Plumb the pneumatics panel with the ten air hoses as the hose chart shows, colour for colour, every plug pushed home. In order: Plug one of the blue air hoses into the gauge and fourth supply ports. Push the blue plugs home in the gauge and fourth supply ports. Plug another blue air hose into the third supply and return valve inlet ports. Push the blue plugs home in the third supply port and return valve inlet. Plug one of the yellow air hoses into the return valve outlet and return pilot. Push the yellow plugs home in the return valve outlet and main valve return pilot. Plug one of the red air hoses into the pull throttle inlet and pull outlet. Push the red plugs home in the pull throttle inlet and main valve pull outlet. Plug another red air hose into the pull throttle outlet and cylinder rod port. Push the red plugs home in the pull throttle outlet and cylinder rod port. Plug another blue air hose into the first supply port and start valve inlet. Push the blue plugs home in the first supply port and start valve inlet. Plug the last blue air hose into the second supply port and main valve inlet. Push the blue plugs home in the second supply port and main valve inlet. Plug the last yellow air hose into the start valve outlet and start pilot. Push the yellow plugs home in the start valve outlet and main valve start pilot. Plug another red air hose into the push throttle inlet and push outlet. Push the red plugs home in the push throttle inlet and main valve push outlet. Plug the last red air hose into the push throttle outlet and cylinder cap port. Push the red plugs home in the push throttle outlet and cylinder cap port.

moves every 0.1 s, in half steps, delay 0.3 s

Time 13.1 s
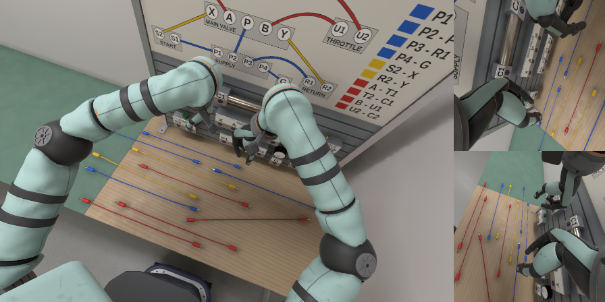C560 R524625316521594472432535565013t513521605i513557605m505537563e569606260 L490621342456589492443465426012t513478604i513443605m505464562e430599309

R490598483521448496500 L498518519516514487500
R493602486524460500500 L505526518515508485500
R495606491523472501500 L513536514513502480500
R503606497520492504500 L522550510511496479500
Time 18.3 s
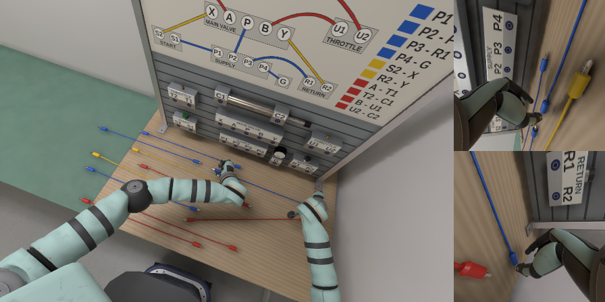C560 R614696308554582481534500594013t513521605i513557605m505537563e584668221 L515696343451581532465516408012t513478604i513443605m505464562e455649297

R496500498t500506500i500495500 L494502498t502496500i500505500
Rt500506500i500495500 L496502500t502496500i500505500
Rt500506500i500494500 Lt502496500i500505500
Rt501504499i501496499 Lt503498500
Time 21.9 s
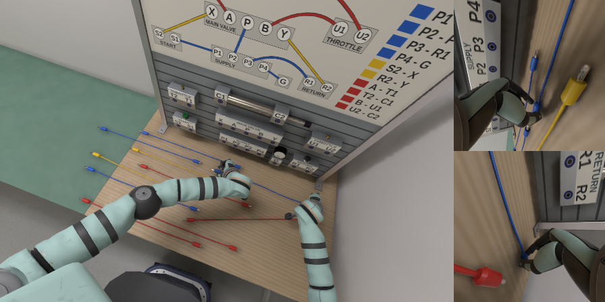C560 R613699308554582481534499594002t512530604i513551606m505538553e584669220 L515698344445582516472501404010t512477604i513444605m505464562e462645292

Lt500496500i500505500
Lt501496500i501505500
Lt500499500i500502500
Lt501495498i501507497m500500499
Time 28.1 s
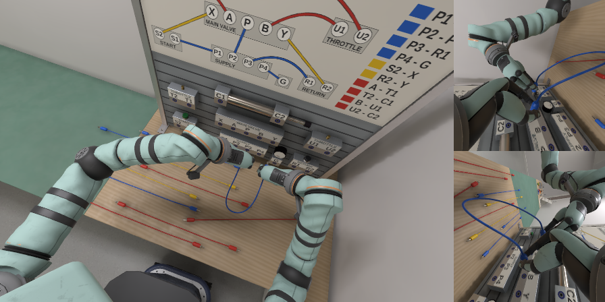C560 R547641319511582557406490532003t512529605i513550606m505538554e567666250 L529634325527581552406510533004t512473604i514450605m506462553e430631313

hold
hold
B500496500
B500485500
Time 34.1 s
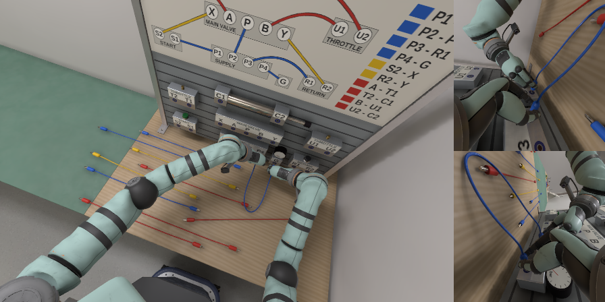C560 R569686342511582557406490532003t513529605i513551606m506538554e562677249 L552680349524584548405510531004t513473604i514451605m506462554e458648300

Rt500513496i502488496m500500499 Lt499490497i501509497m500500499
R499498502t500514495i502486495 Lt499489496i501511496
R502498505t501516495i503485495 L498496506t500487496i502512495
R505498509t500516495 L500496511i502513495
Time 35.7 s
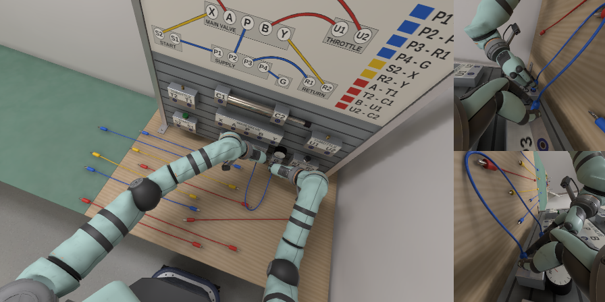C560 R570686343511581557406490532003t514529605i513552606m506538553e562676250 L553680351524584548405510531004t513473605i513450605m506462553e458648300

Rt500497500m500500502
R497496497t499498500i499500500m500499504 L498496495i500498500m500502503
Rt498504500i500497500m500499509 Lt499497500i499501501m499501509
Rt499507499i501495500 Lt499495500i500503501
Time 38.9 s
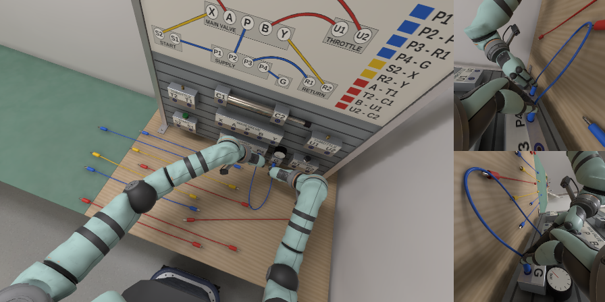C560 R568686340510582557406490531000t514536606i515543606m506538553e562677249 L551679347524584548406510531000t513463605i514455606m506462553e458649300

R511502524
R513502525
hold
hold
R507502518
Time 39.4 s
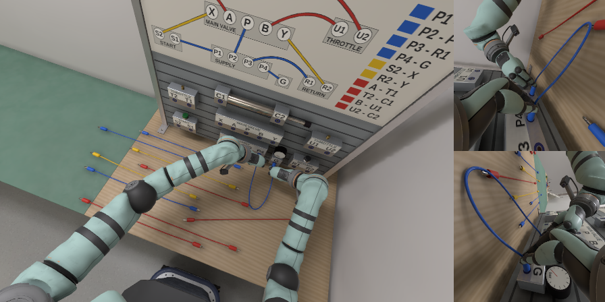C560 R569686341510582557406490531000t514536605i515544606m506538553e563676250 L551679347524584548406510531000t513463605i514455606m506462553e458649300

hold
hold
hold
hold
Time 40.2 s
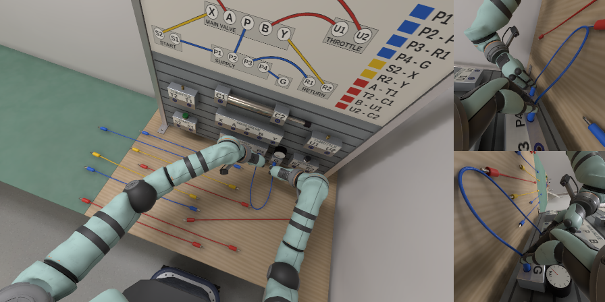C560 R569686341511582557406490532000t514537605i515544606m506538553e563676249 L551680347524584548405510531000t513463605i514454606m506462553e457649300

R501484494t500484499i499515500m500499506e495500502 L495484491t499518499i498488499m500500505
R496472483i499513500 L489474484i498489499m500500503
R488464473497508501500t500496500i499504500 L483472479504494495500t500504500i500496500m500500502
R480460470492520503500i500499500 L476474479510486491500i500500501
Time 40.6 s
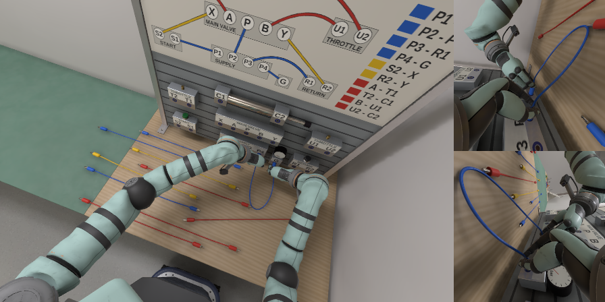C560 R570685341511582557406490532008t513525604i513555605m506537560e562677249 L551679347524584548405510531008t513475604i513445605m506463559e455650301

R466452472487532505500 L458474486514478487500
R455448478484540506500t500501500 L438476493516472483500i500502500m500500501
R449454493485544504500 L420478505514470482500t500499500
R447466507486544503500e486486522 L408484517510468482500m500501501
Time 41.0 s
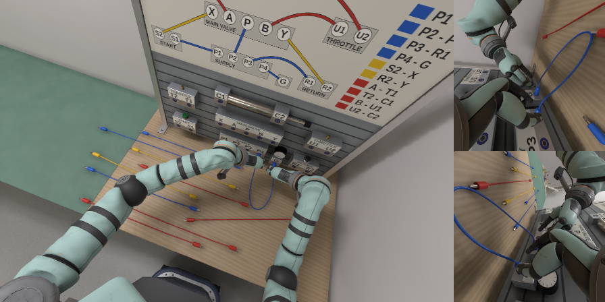C560 R564676334518586548414491550014t513521604i513558605m506536562e561680246 L544673344523578558403515519014t513479604i513442606m506463561e445654303

R448478515487538501500e487482525 L400492529506468485500
R453488517489534500500e487480525 L398496534503468488500
R459494519492532499500e493480521 L398498539499470491500
R463498519494530498500e498478519 L400502540498472495500
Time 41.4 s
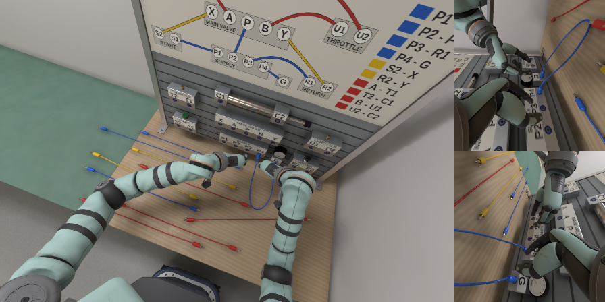C560 R555670335529590533431496572013t513521604i513558605m506536562e558678251 L526670348519571567403525500013t513479604i513443605m506463562e427665302

R466504518495528496500e499478517 L401504542496472498500
R470508520498526495500e498478519 L403504543494472498500
R472510519498526495500e496478520 L403506543494472499500
R475510518498526495500e487480520 L403508543493472501500
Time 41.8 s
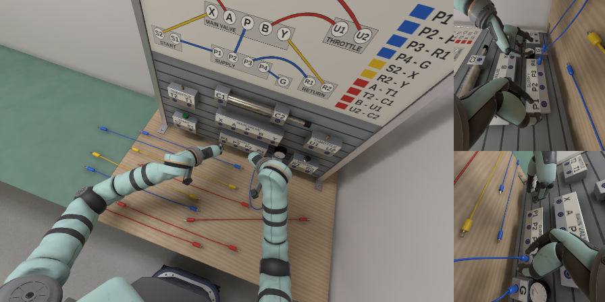C560 R546671340538590519453502588013t513521604i513558605m506536562e557673255 L501671358506572569408530477013t513478604i513443605m506464562e413669298

R477512518500524496500e485480520 L403508543491470501500
R478514516500524496500e488478519 L406508542491470501500
R480514515501526494500e489474519 L406510542490470502500
R481516514501528494500e487472520 L406510542489468504500
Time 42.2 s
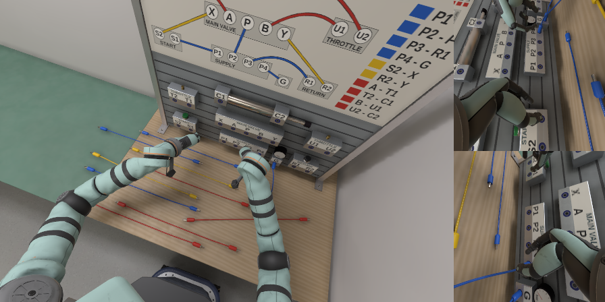C560 R541674344544589510469505595013t513521604i513558605m506536562e554669259 L481673367494576565414529458012t513478604i513443605m506464562e403669296

R484518513501528494500e482472521 L407514543489466506500
R484520513503530493500e478472521 L407516543488464508500
R486520513504532491500 L412518543487460510500
R489520510504534491500 L418520539486456512500
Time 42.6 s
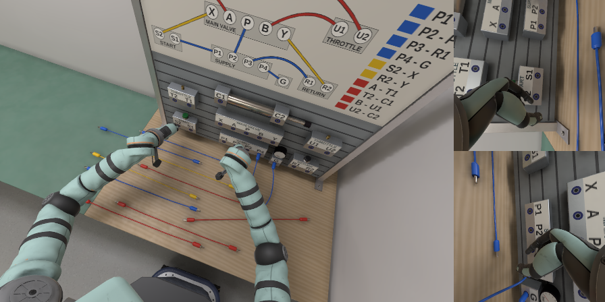C560 R537679348551586498494506600013t513521604i513558605m506536562e551663264 L456677378475581553428521434012t513478604i513443605m506464562e396668295

R491522507506536492500 L434524532484454513500
R493522506506536492500 L452524525486456513500
R497516503505528493500 L471518516490464513500
R498508499503518497500 L489512506494474508500
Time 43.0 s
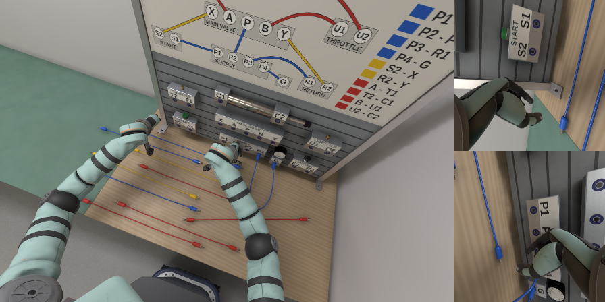C560 R534683350554583488518503598013t513521604i513558605m506536562e541659267 L440683385457584534450509414012t513478604i513443605m506464562e399666297

R500502496503508499500 L498504499496488505500
hold
hold
L503496497502500501500
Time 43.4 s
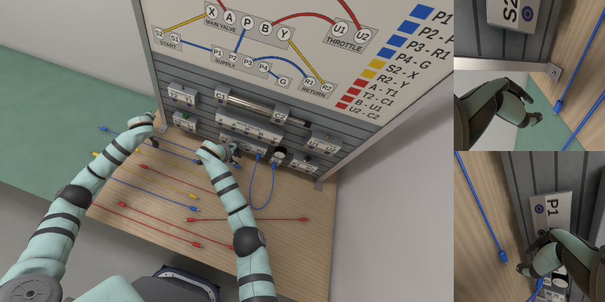C560 R534686351555582482533499594013t513521604i513558605m506536562e534655269 L435686387446582519467501405012t513478604i513443605m506464562e406665300

L503496497
hold
hold
hold
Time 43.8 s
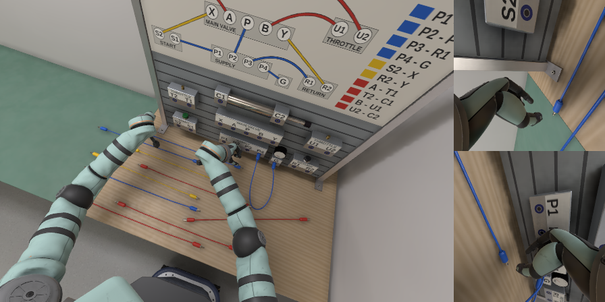C560 R534686351555582482533499594013t513521604i513558605m506536562e534656269 L435686387446582519467501405012t513478604i513443605m506464562e407665300

hold
R502496494
R505496493 L503496497
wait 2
R502498496500502500500
hold
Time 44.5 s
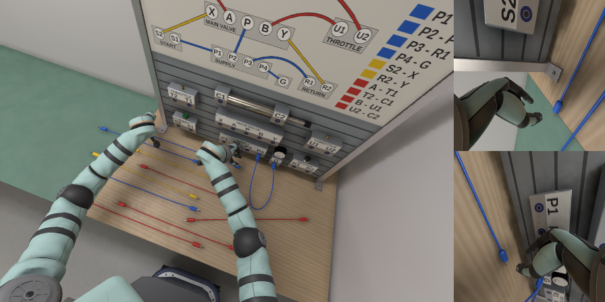C560 R534686351555582482533499594013t513521604i513558605m506536562e535656269 L436686387446582519467501405012t513478604i513443605m506464562e407665300

R500502496 L500502496
R500520496 L499520491
R500536496 L498536488500502500500
R500544496 L498544488
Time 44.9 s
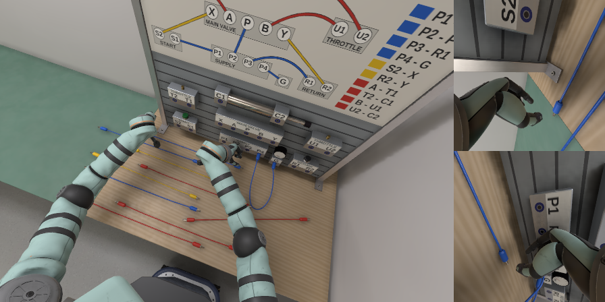C560 R534687351555582481534499594013t513521604i513558605m506536562e534656269 L435687387446582519467501405012t513478604i513443605m506464562e407665299

R500542496 L498542490
R502530496 L499530493
R502516496t500504500i500497500 L500516496t500496500i500504500
R502506494 L502506496i500505500
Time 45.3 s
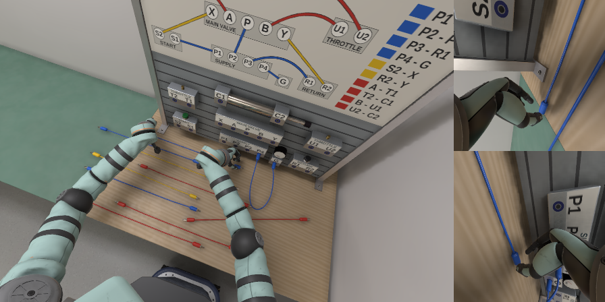C560 R534698351555582481534499594013t513521604i513558605m506536562e533658268 L435698385446582520467501406012t513478604i513443605m506464562e405669297

R502502494t500504500i499497500 L502502496t500496500i500505500
R502502496t501504500i500496500 Lt501496500i501505500
Rt501505500 Lt501496500i501506500
Ri500495500 Lt501496500i501507499
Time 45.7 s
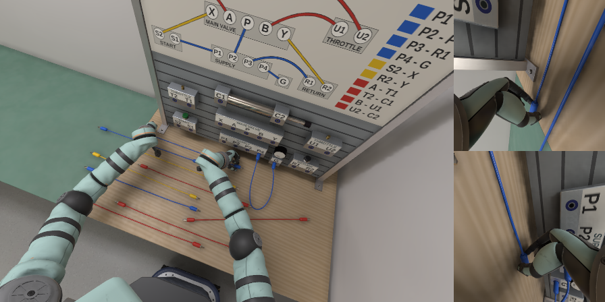C560 R534699350555582481534499594009t512524604i513555605m506536562e532658268 L435699385446582520467501406008t512476604i513446606m506464562e405670296

Rt501505500 Lt500496500i501508499
Rt501505500i501494500 Lt500496500i501509499
Rt501505500i501493500 Lt501499500i501505499
Rt501502499i501496499 Lt501494498i502510496m500500499
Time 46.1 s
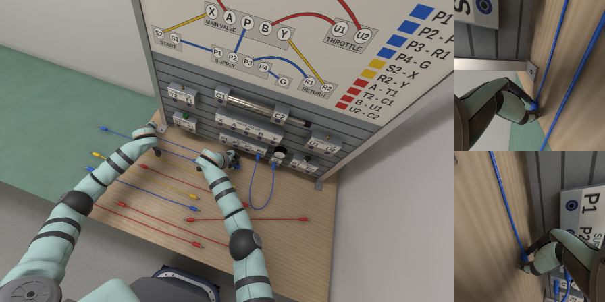C560 R534699351555582482534499594004t512528605i513554606m506536562e532658268 L435699385446582520467501406004t512472605i513448606m506464562e405670296

Rt501506498i501491497 Lt502489496i503515494m500500497
R501498494497498503500t502511496i503486495m500500498 L501496494497504501500t502487495i503517494
R498482490489490504500t502514495i503483494m500500497 L504478486495510502500t502486495m500500497
R494458484482482505500 L513454475492518503500m500500497
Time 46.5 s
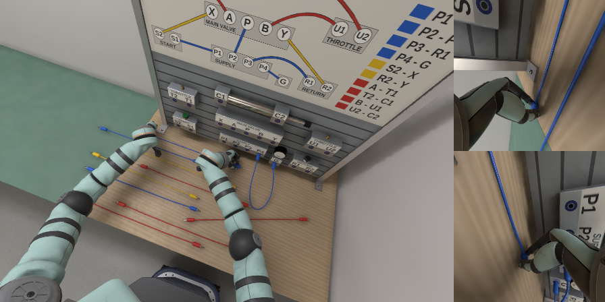C560 R534699351555582482533499594002t512530604i513553606m506536562e532658268 L435699385446582520466501406002t513471604i513450606m506463560e405670296

R494432478475474509500t502513496i502486495m500500497e526488505 L527428462489528504500t501488496i502513495e482480507
R500422476468468513500t501514495i502485495 L542416453488534503500t501487495i502515494m500500497
R509422480469466515500m500500497 L556418452488534503500t501486495
R515428485471468516500 L568426453488534503500i503514495m500500497
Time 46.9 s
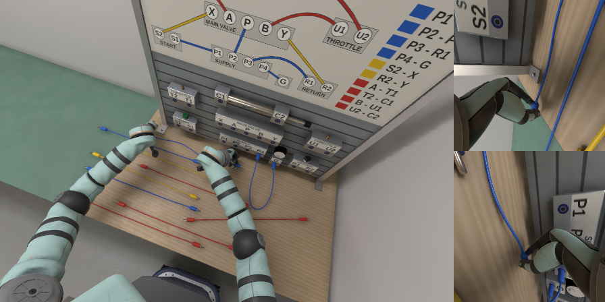C560 R532691348554582479521512597001t512530604i513551606m506536559e537659268 L438691380447582524453495412002t513471604i513451606m506463557e402668296

R523436486476468516500t502514495m500500497 L578434455486534503500t502486496
R530442487479470517500 L585442458487534501500
R537446485484472517500 L590448458490532498500t502486495m500499498
R539452484487472514500m500501498e542472503 L593452457492532499500
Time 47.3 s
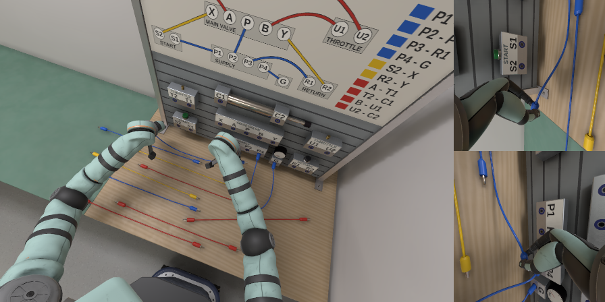C560 R535676345550583475493533594001t512530604i513551606m506537556e542654269 L452675371452583529432487428002t512471604i515451606m506463554e405664300

R547456483492472514500e552474501 L596458459494530499500
R549460482495474515500e545484496 L597464461494530498500t502488496i500513495
R552466481498474514500 L596468463495530496500t502492498i499510497
R554470480502474512500t502510497i502489496 L596472463496530494500t503491497i500510496
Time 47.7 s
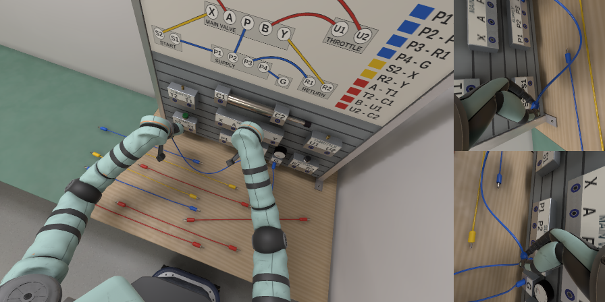C560 R545665342545587478465539585001t512530604i513551606m506537553e550649270 L476664361462585536415483450002t512471604i515451606m506462553e417660304

R556474476506474511500t501506498i501493498 L598478464498530495500i501509497
R559478475508472512500t501507498m500500501 L598484464501530494500t502490497i502510497
R562484472513470510500t501509497i502491497 L599488467501532494500t501488496i502512496
R563494470517468507500t501508498i501492498 L599496468503534493500t500487496i502513495
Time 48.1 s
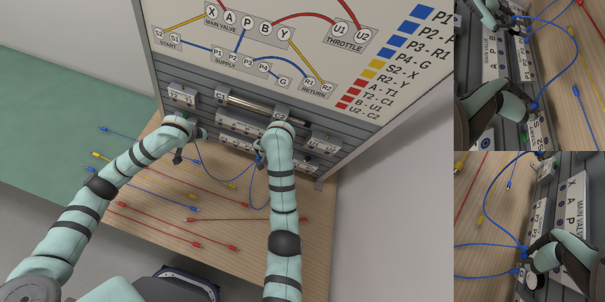C560 R556660339541591488447534578002t512530605i513551606m506538553e560650267 L496660355472587540406484469003t514472604i513450606m506462552e430655306

R565504469521466507500t501509497i501491497 L597508472506536492500t501486495i502515494
R564516469524464506500t501510497i501490497 L591520476506538492500
R560534472527464503500t501511496i502488496m500500499 L581534483508538492500
R548536479526470500500t501513496i502487496e508550462 L563536490508532492500i502514495
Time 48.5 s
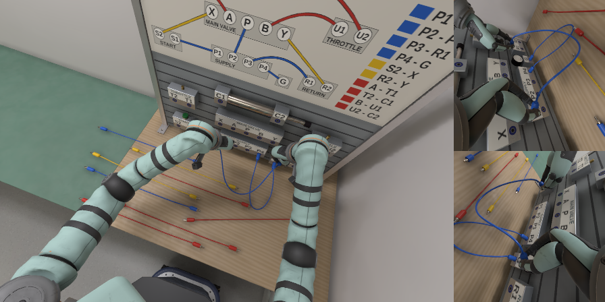C560 R570659334535593510427520565002t512530605i513551606m506538554e571656259 L519660348487587547401489493002t514471604i513451606m506462552e442653304

R524518491513484499500t501512496i502488496 L530520496505516493500
Rt501510497i502490497
Rt501507498i501493498 Lt501490497i502511496
R494498498501500498500m500500501 Lt500494498i501507498
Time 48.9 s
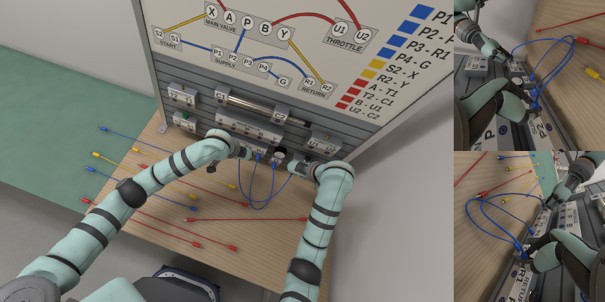C560 R580666331528590532414509551002t512530604i513551606m506538553e574666251 L533666346502585552401493515002t514471604i513451606m506462552e449655302

Lm500500501
R499496497 Lm500500502
hold
hold
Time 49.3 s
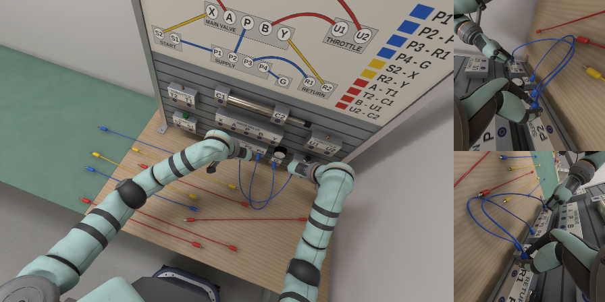C560 R580666331529590533414509551002t512530605i513551606m506538554e574666251 L533666346502585552401494515003t514472604i513450606m506462553e449655302

R494496499 L494498499500502500500
R493496501 L494498499
hold
hold
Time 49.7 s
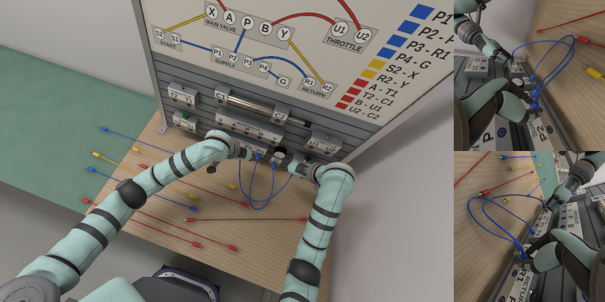C560 R580666331529590533414509551002t512530605i513551606m506538554e574666251 L533667346502585553401494515003t513472604i513450606m506462554e448655302

R497496497
hold
R503512497504492500500 L504512500503506499500
R519548497519478497500 L521544502506520496500
R526568500526472496500 L528562506509528495500
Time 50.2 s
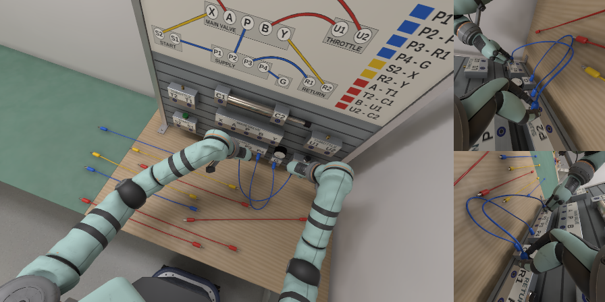C560 R579666331529590533414510551002t512530605i513551606m506538554e574666251 L533667347503585552401494515003t513472604i513450606m506462554e448655302

R519560502521476496500m500500501 L520554509508522497500t500492498i502509497e504510495
R508538501512484497500 L508534506505514498500t500490497i502510496e499498502
R500514500505494498500 L499512502t500489497i502511496m500500499
Lt500493498i501507498
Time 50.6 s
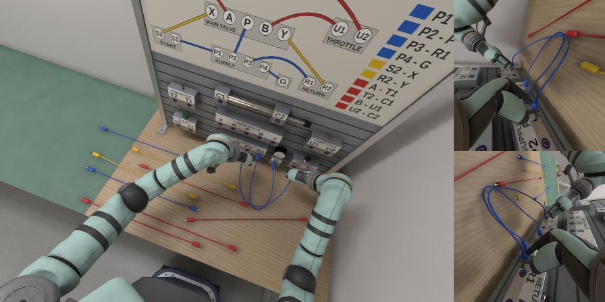C560 R584678332524583550407505536002t512530605i513551606m506537554e573674245 L538678348513582555405494531003t513472604i513450606m506462554e449659300

R497496497
Lm500500501
hold
hold
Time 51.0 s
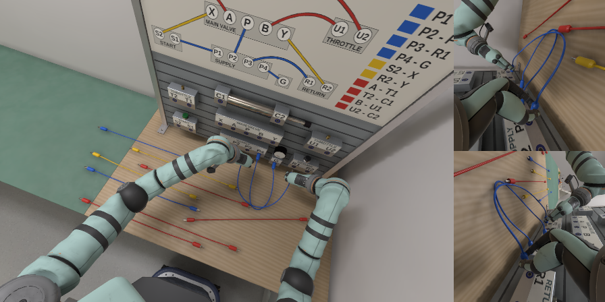C560 R584680332523582553406505533002t512530605i513551606m506537555e572675245 L538680349515582556406495533003t512472604i514450606m506462553e449659300

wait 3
R503492503503496499500 L499494502498502499500
R505488509503492499500 L504492506
R504490511 L505494509500502500500
R503494508500498500500 L502496510
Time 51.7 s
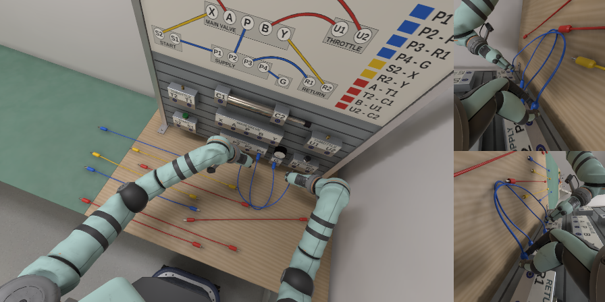C560 R584680332523582553406505533002t512530605i513551606m506537555e572674245 L538680349515582556406495533003t512472604i514450606m506462555e449658300

R501496507 L501496507500500500500
R499496506 L499496506
R499496506 L499496506
R499496506 L500496504t502493498
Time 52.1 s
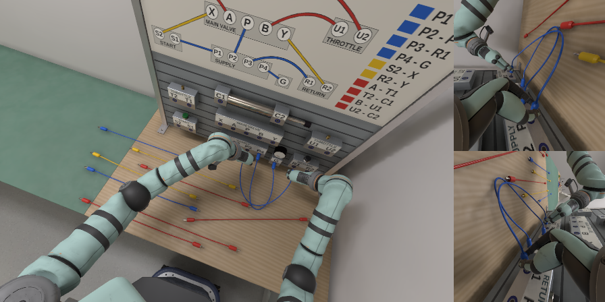C560 R586679335521581554405505529002t512530605i513551606m506537555e573671247 L540680351516582555406495535003t512472604i514450606m506462555e451656300

hold
Rt499508497i501492497 L497496501
Rt499509497i502490497m500500499
Rt499510496i502489496
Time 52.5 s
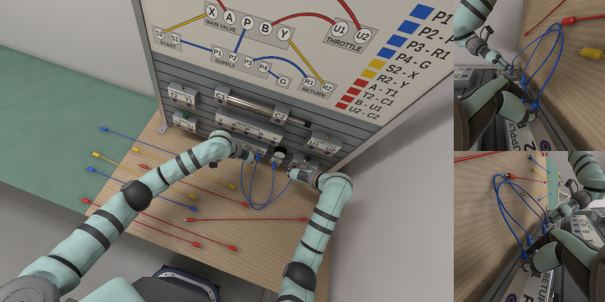C560 R586679336521581554405505530002t513530605i513551606m506537555e573670248 L540680353516582555406495535003t514472604i514450606m506462555e452655300

Rt499512496i502487496 Lt500491497i501509497
R500498504t500514495i502486495m500500499 L498496506t500489497i501510497m500500499
R504498511i502486495 L498496510t500488496i501512496
R504498511 L500498511t500487496i502513495
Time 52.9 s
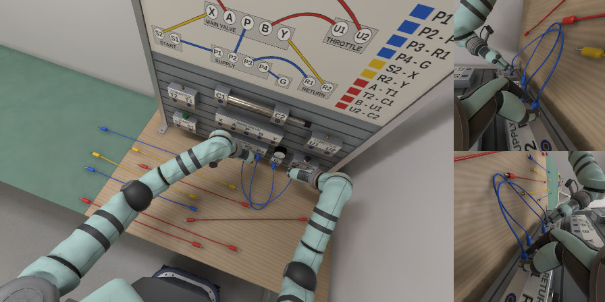C560 R586679337521581554405505530002t513530604i513551606m506538554e573670248 L540680353516582555406495535003t514472604i514450606m506462555e452655300

R504498511 L502500512t500487495i503515494m500500499
R501498507 Li502515495
hold
R500498504
